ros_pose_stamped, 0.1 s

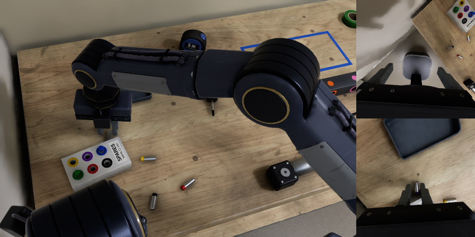R 645 -220 879, 0 0 -100, -89 -46 0, 22. L 442 58 1081, 0 0 -100, 0 -100 0, 110. Camera 373 96 1579, 18 -51 -84, -89 -45 9
right_pose: {position: {x: 0.6454, y: -0.2205, z: 0.8795}, orientation: {x: -0.854, y: 0.521, z: -0.002, w: 0.001}}
right_gripper: {position: 0.0220}
left_pose: {position: {x: 0.4421, y: 0.0578, z: 1.0810}, orientation: {x: -1.000, y: 0.000, z: 0.001, w: 0.000}}
left_gripper: {position: 0.1100}

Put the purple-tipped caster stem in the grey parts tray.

right_pose: {position: {x: 0.6445, y: -0.2199, z: 0.8741}, orientation: {x: -0.850, y: 0.527, z: -0.002, w: 0.001}}
left_pose: {position: {x: 0.4420, y: 0.0576, z: 1.0810}, orientation: {x: -1.000, y: 0.000, z: 0.000, w: 0.000}}
